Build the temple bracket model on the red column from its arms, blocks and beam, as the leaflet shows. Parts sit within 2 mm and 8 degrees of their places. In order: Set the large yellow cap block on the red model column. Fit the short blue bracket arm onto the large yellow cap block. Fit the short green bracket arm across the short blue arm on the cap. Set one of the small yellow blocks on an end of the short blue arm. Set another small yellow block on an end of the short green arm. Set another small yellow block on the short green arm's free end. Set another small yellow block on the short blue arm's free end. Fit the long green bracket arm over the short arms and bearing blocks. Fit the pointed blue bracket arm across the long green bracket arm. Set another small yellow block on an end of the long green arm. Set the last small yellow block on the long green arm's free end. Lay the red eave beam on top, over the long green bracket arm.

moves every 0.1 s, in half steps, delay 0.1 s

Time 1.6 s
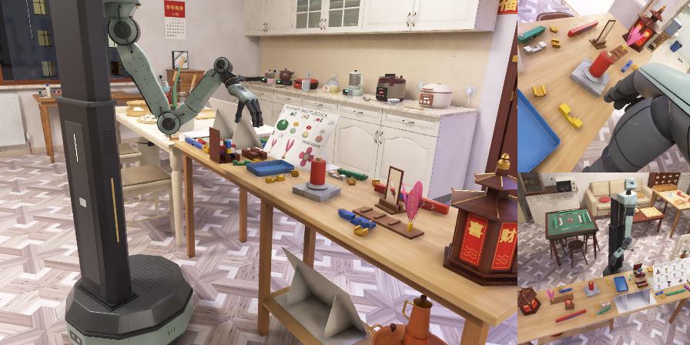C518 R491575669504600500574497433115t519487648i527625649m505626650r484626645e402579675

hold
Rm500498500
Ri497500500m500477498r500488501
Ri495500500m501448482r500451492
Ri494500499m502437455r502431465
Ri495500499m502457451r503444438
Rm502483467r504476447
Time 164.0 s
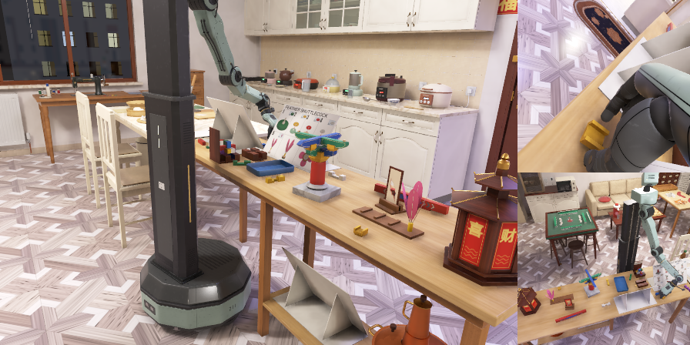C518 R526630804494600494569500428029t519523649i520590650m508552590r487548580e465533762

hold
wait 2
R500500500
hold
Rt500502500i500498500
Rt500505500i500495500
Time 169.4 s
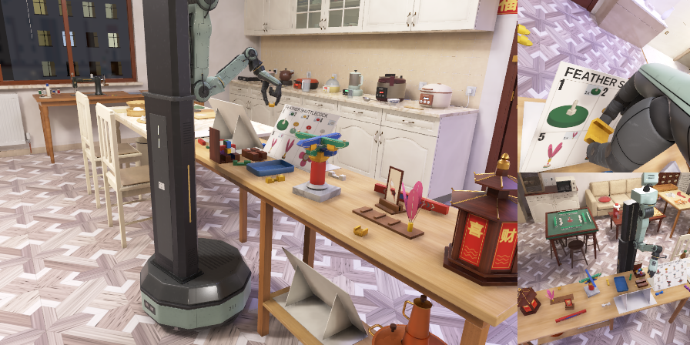C518 R519566757499600492600501500013t520533648i520579650m509552578r487549569e430548711

R515498432498480499500
R516498436498480499500
R516498436499482498500
R514498436499482498500
R514498436500482500500
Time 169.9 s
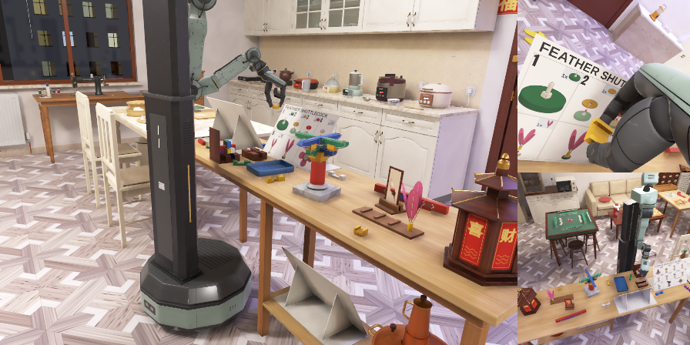C518 R524566739502600492598500519013t520533648i520579650m509552578r487549569e421547711

R516498436498482501500
R518498435498482499500
R515498434498480499500
R517498431498480501500
R518498427498480501500
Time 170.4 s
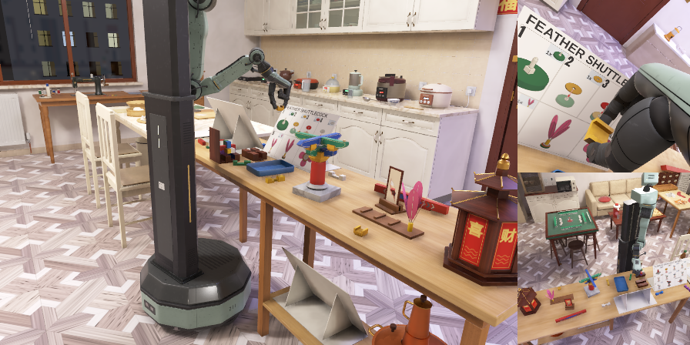C518 R528565721504600492593500537013t520533648i520579650m509552578r487549569e423548717

R519498423498480501500
R521496416500480500500
R524496405501478502500
R526496394499476502500
R527496385498474501500
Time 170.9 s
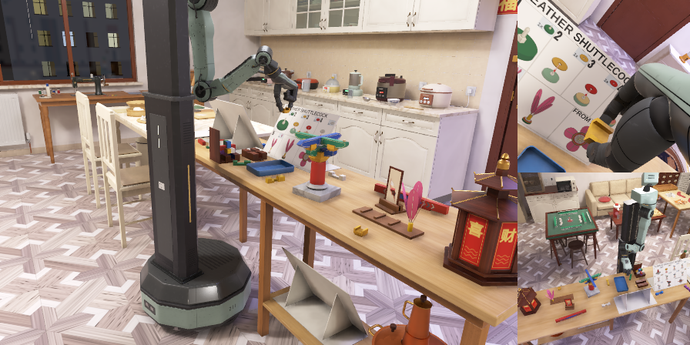C518 R533564697505600494583499556013t520533648i520579650m509552578r487549569e439549715

R528496381498476501500
R528496381498482501500
R528496381498488501500
R528496381
R529496383
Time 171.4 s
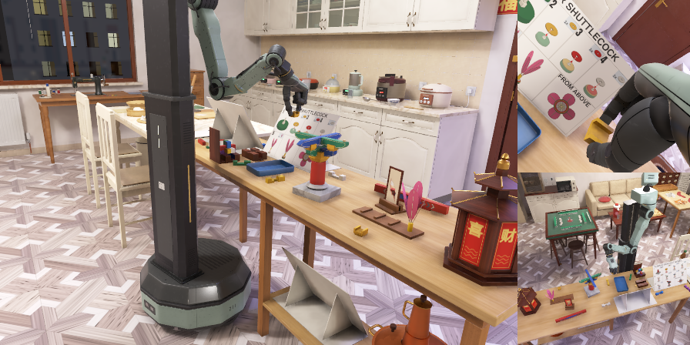C518 R541563664507600495572499570013t520533648i520579650m509552578r487549569e460544696

R527496383
R524498388
R518500404
R513500424
R506502447
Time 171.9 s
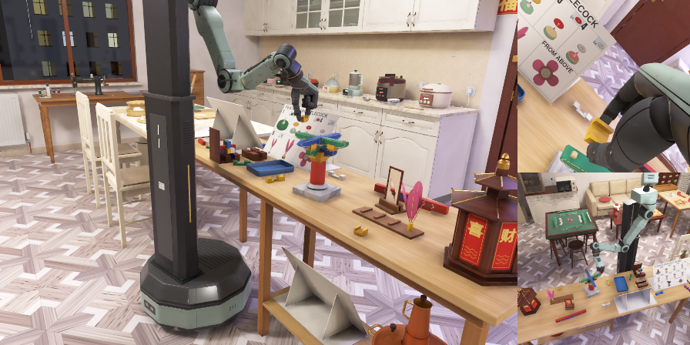C518 R547563634506600495572499570013t520533648i520579650m509552578r487549569e471533676

R503502466
R502502485498500501500
hold
R501500502498500501500
hold
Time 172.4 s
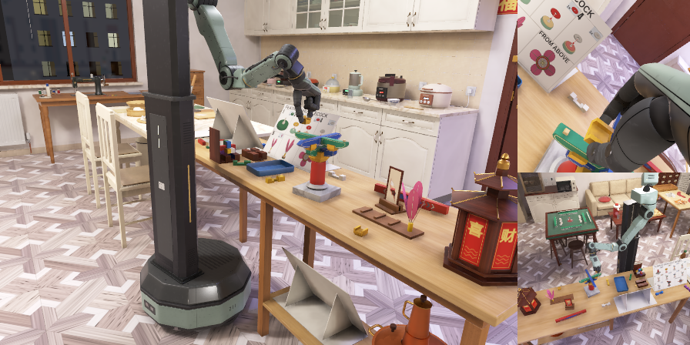C518 R548563628506600494572500570013t520533648i520579650m509552578r487549569e474529670

R499500502
R494504508
R487510514
R480514520
R478518525501500502500
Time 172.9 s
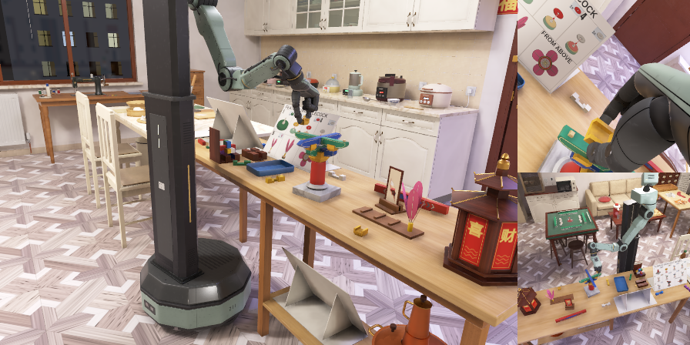C518 R546565630506600493572500570013t520533648i520579650m509552578r487549569e472531672

R482518519
R490518511
R497514503
R499510502
R500504500
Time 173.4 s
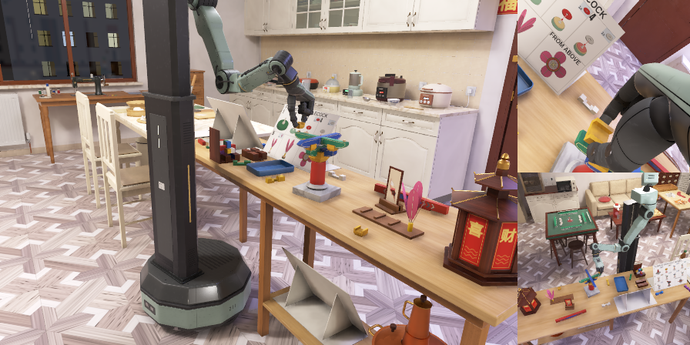C518 R543569633505600494572501570013t520533648i520579650m509552578r487549569e469534676

hold
hold
hold
R500502500
R500504500
R501506502
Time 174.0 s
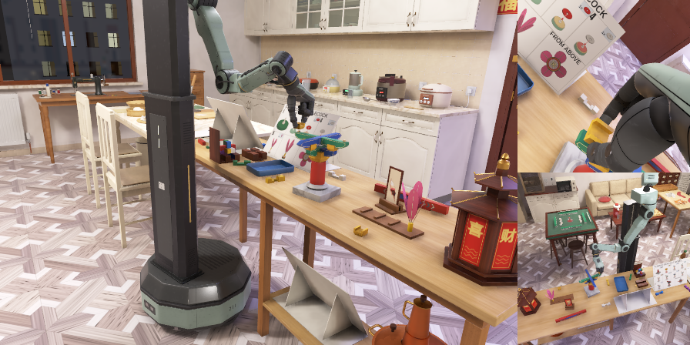C518 R543570633505600494572501570013t520533648i520579650m509552578r487549569e469534676

R501506502
R500506500
R500508500
R498510501
R498510501
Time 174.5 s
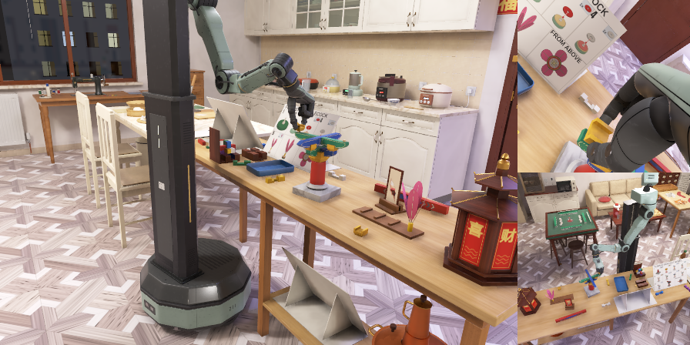C518 R543571633505600494572501570013t520533648i520579650m509552578r487549569e469535676

R500506500
R500502500
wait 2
Rt501507499i501493499
Rt500499500i500499500
Ri500501500
hold
Rt500500499i500501500
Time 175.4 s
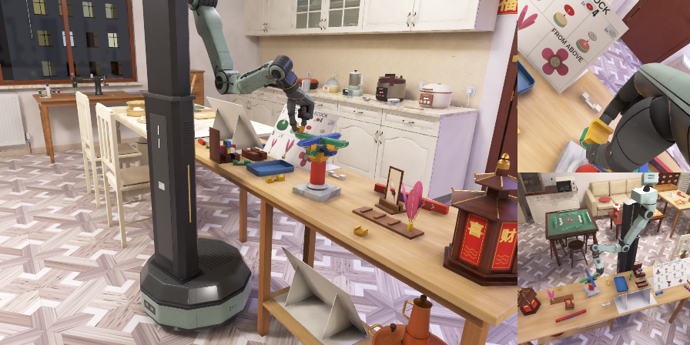C518 R543573633505600494572501570016t520531649i520580650m509552578r487549569e469535677

Rt500499500i500501500
Rt500495500i499505500m500500501r500500501
Rt500492500i499508499m500500506r500499505
Ri500507500m500500507r500499507
Rt500497500i500504500m499501507r500499507
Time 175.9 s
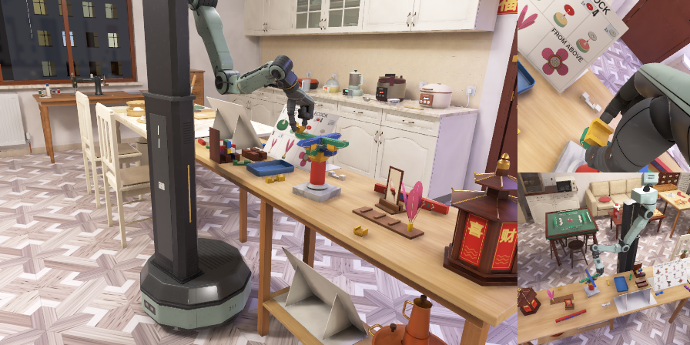C518 R543573633505600494572501570023t520526648i520585650m509551580r487549571e469535677

Rm499501505r499500505
Rm500501504
R500492500r500500502
R500476500r500500501
R500468516
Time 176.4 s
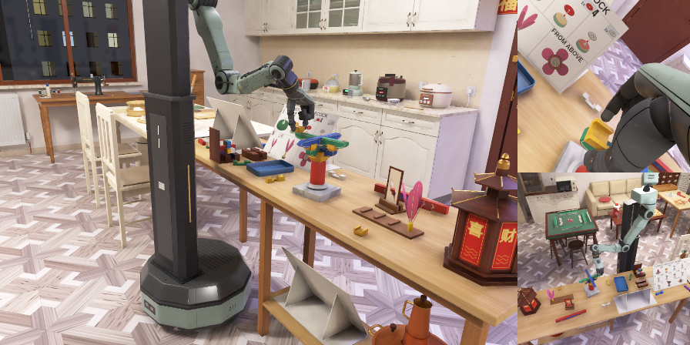C518 R543572633505600494572501570029t520523648i520590650m508552589r486548579e469535677

R501470543
R503480572
R504490592502500499500
R506498602
R506500600
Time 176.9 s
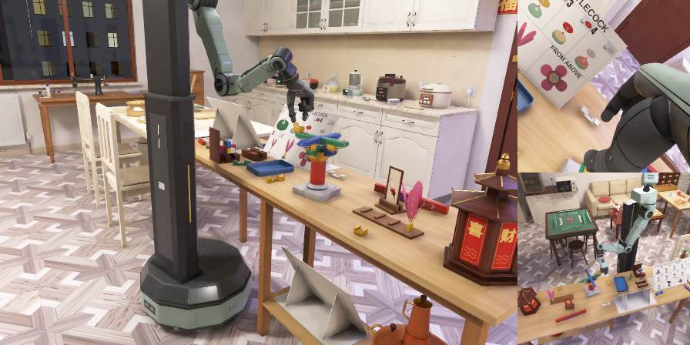C518 R544566647506600494572500570029t520523648i520590650m508553589r486548579e467539684

R503502590
R503502574
R503500557
R502500539
R502500522
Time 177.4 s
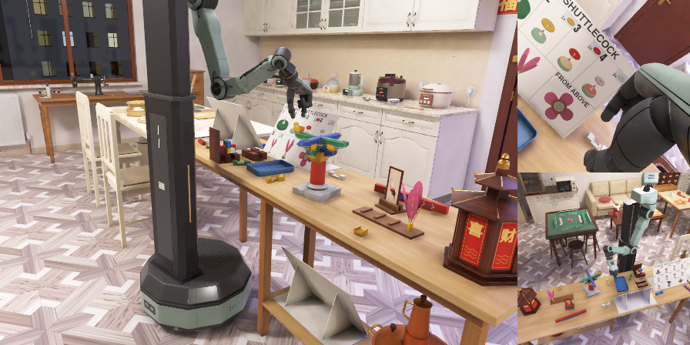C518 R545566670505600494572501570029t520523648i520590650m508553589r486548579e462543697

hold
hold
hold
B498500500
B491500500
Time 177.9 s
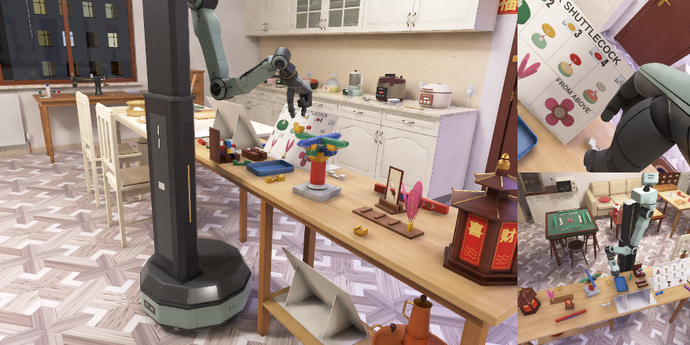C518 R545566673506600494572500570029t520523648i520590650m508553589r486548579e461544698

B481500500
B471500500
B462500500
B454500500
B448500500
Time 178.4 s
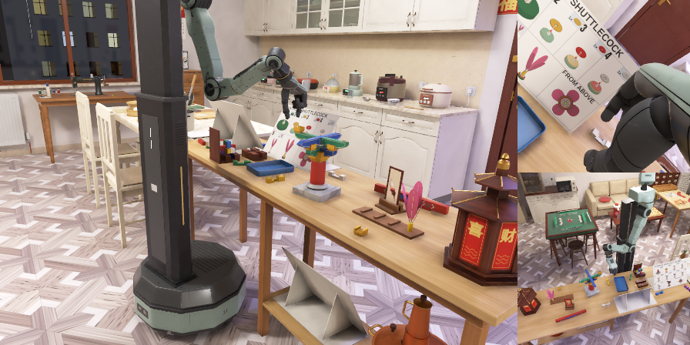C518 R537566664505600494572500570029t520523648i520590650m508553589r486548579e453544689

B445500500
B442500499
B441500499
B442500500
B445500500
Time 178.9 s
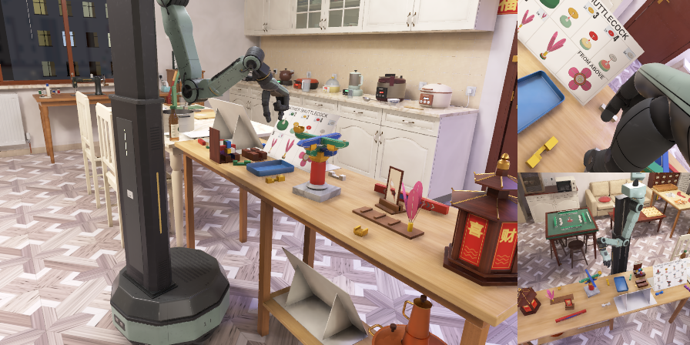C518 R516566642506600494572500570029t520523648i520590650m508553589r486548579e432544667

B449500500
B455500500
B463500500
B472500500
B481500500
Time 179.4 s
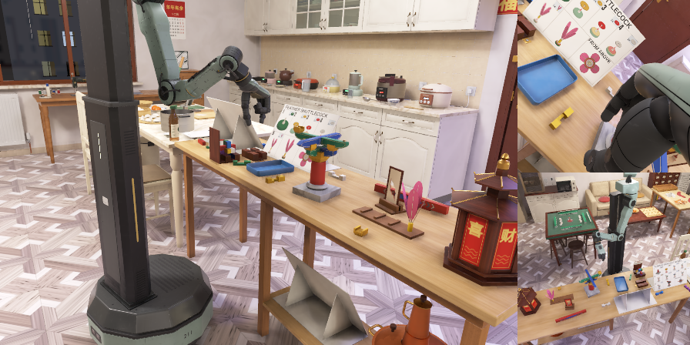C518 R497566622506600495572500570029t520523648i520590650m508553589r486548579e413544648

B491500499
B499500498
B501500495
B500500490
B500500485
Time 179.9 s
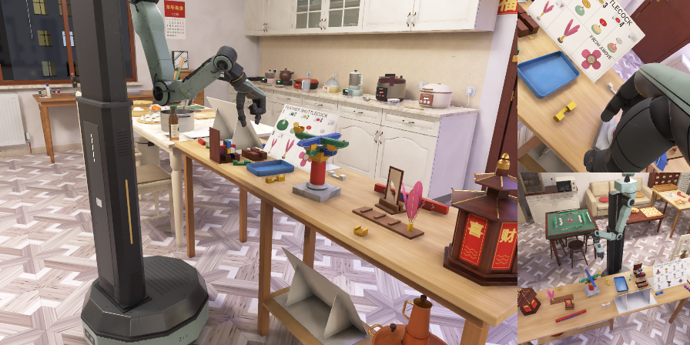C518 R494566618506600494572500569029t520523648i520590650m508553589r486548579e410544644

B500500480
B500500476
R500500500 B500500472
B500500468
B500500464
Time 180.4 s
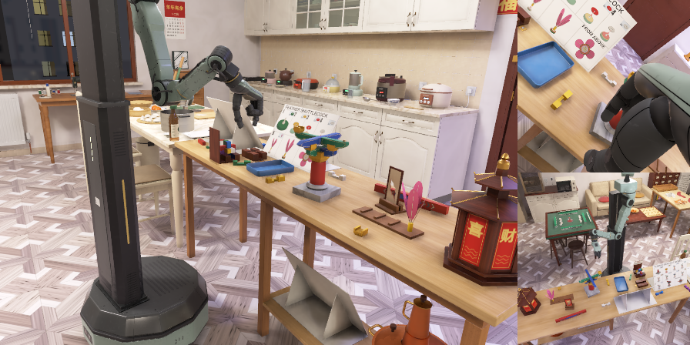C518 R491566608505600494578500563029t520523648i520590650m508553589r486548579e409544641

B500500460
B500500457
B500500453
B500500450
R500500500 B500500447
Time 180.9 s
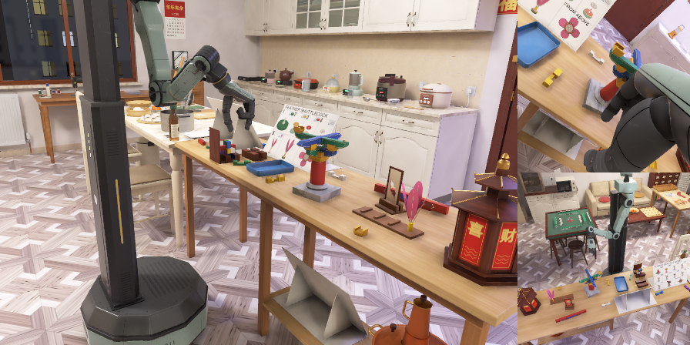C518 R483566590504600493587500550029t520523648i520590650m508553589r486548579e408544635

B500500444
B500500441
B500500439
B500500436
B500500434
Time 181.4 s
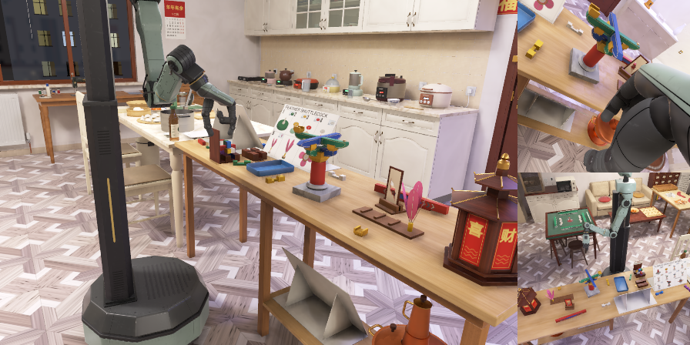C518 R468566567503600492595500530029t520523648i520590650m508553589r486548579e404544627

B500500433
B500500432
B500500431
B500500431
B500500430
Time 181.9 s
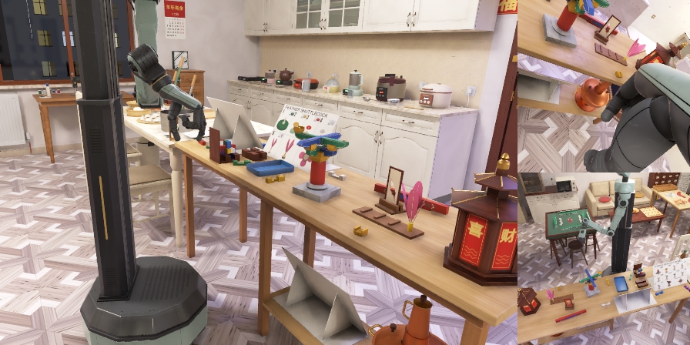C518 R444566545501600492600500505029t520523648i520590650m508553589r486548579e397544620

B500500429
R498500501 B500500429
B500500430
R500500500 B500500431
B500500432
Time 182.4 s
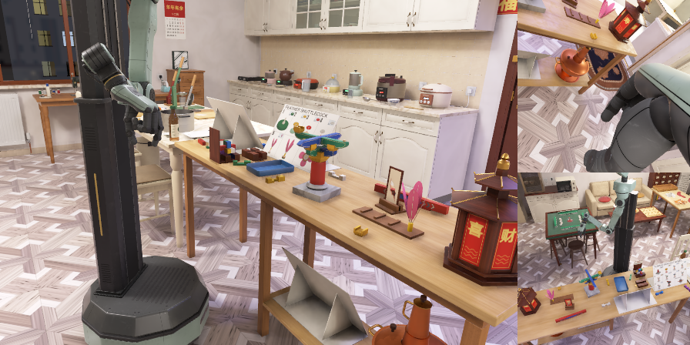C518 R413566529498600492597500478029t520523648i520590650m508553589r486548579e389544614

B500500433
B500500435
B500500436
B500500438
B500500441
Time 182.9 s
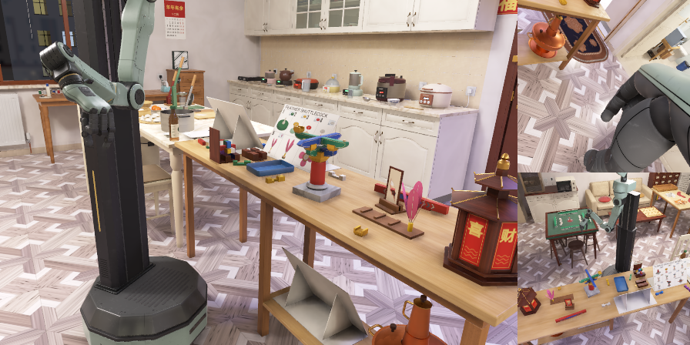C518 R382566523496600493589500454029t520523648i520590650m508553589r486548579e379544610

B500500444
B500500447
B500500449
B500500453
B500500457
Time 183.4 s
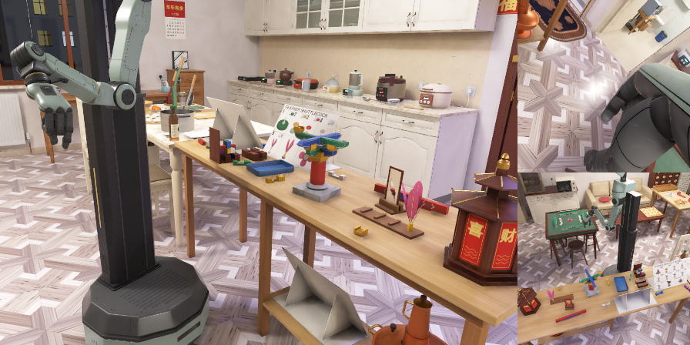C518 R355566523495600494577500436029t520523648i520590650m508553589r486548579e371544610

B500500460
R502500499 B500500463
B500500468
B500500472
B500500476
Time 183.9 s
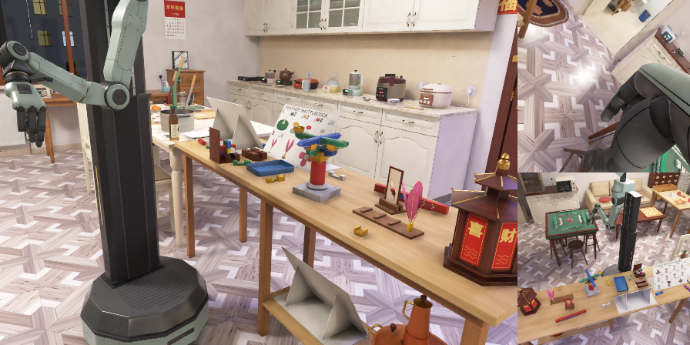C518 R337566527494600495566500425029t520523648i520590650m508553589r486548579e366544610

B500500481
R502500501 B500500485
B500500490
B500500494
hold
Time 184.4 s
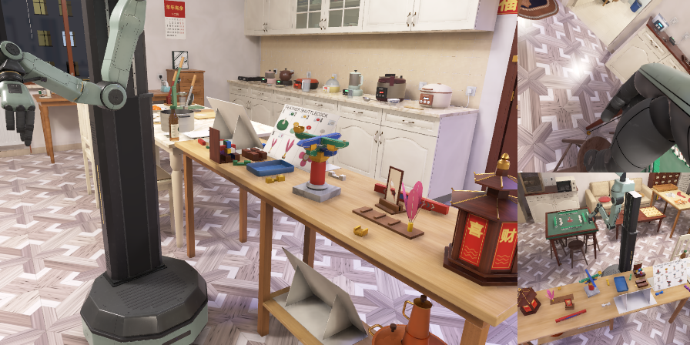C518 R329566530494600495561500421029t520523648i520590650m508553589r486548579e363544611

B503500500
B508500501
R501500498 B514500500
B519500500
B523500500
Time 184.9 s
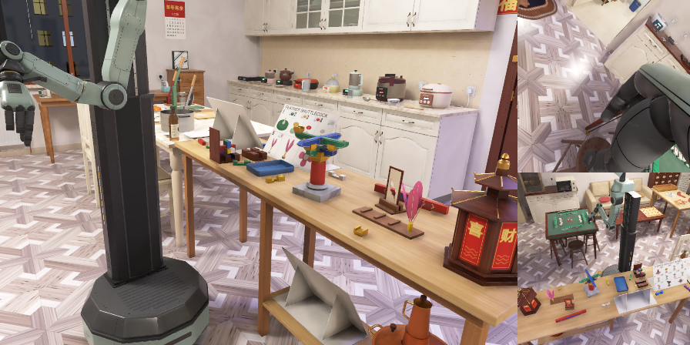C518 R330566528494600495561500421029t520523648i520590650m508553589r486548579e365544608

B527500500
B532500500
B536500500
B540500500
B544500500
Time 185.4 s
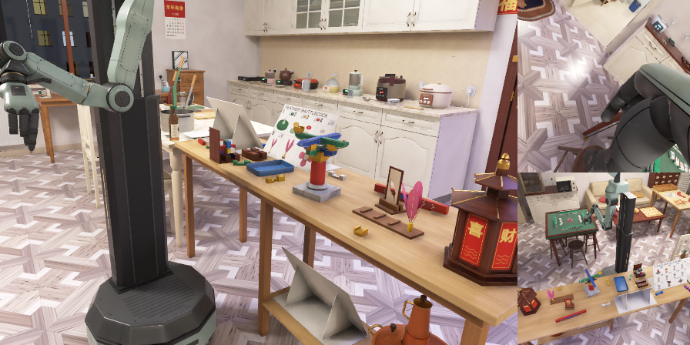C518 R340566515494600495561500421029t520523648i520590650m508553589r486548579e375544596

B548500500
B551500500
B554500499
B557500499
B559500500
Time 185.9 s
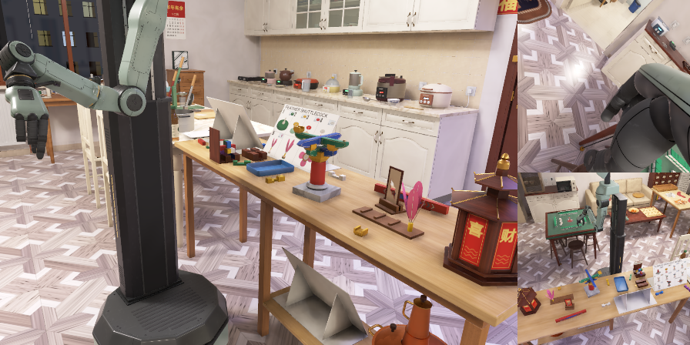C518 R357566495494600495561500421029t520523648i520590650m508553589r486548579e392544575

B561500500
B563500500
B564500499
B565500499
B566500500
